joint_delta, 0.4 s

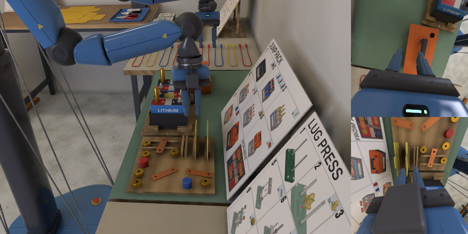R joints 0 18 85 -8 -102 84, 548 -245 128, 1 -14 -99, -100 -8 0, 21. L joints 9 37 57 24 -98 81, 636 218 160, -2 -41 -91, -100 4 0, 40. Torso joints 843. Base. Camera 513 -1028 570, -1 86 -51, 100 -1 -4

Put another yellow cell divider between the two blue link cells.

R521523462500503581500 L500500501500499500500 B500500500
